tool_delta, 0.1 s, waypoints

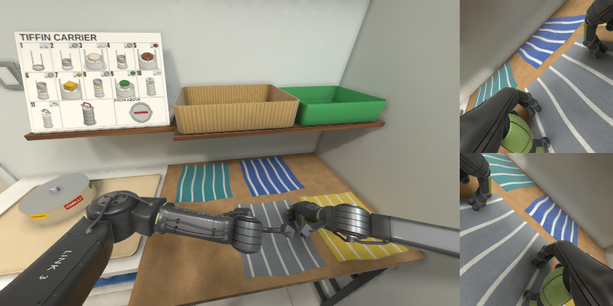R 242 528 306, 0 100 2, -26 -2 97, 46, tips 14 16 124, 24 77 125, 7 77 125, -10 40 66, -21 39 59. L 50 528 284, -1 100 1, 0 1 -100, 45, tips 15 -16 125, 24 -77 126, 7 -77 125, -10 -40 66, -21 -39 59. Base. Head -9 34. Camera 1325, 0 57 82, 100 0 0

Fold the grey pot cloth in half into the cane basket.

R500500505500500500501t500500500i500498500m500500500r500500499l501500500 L500500505501500500499t500500500i500501500m500501500r500500500l500500500 B500500500 E497500
